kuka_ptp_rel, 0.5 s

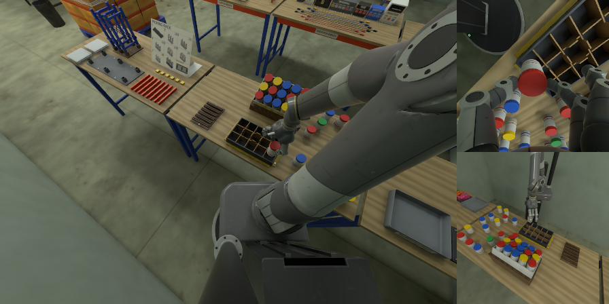R joints 60 12 47 141 -25 34 -22, 386 -87 175, 3 1 -100, 97 22 4, 47, tips 0 -37 175, 30 94 176, 0 33 178, -30 94 176. Torso joints 869. Base. Camera 3 156 858, 45 0 -89, 0 -100 0

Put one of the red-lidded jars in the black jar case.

PTP_REL {A1 -5.08, A2 3.97, A3 -5.19, A4 0.99, A5 -5.48, A6 -5.25, A7 8.07}
GRIP(32.1)
